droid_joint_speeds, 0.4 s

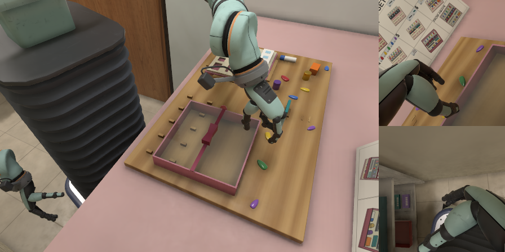R joints -28 13 -19 65 -143 2 -79, 136 -236 551, 67 57 -47, -5 -60 -80, 81, tips 13 -10 103, 18 89 104, 3 90 105. L joints 43 34 -46 92 48 -87 81, 544 152 879, -1 1 -100, -100 -4 1, 29, tips 12 -10 104, 12 -66 105, 5 -37 62. Torso joints 312. Base. Camera 661 -176 1255, -47 48 -74, 74 68 -2

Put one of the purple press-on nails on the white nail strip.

[0.00, 0.00, 0.00, 0.00, 0.00, 0.00, 0.00, 0.00, 0.000, 0.000, 0.000, 0.000, 0.000, 0.000, 0.000, 0.000, 0.000, 0.47, -0.58, -0.12, -0.98, -0.12, 0.41, -0.34, 0.77, 0.000, -0.012, 0.000, 0.000, 0.015, 0.000, 0.000, 0.000, 0.000, 0.000, 0.000, 0.000, 0.000]
